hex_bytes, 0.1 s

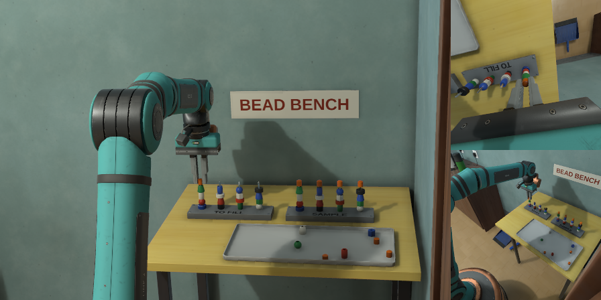R -101 657 1822, 0 100 0, -98 0 18, 12. Camera 757, -2 30 95, 100 5 0

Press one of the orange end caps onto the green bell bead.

800800800800800800FA5
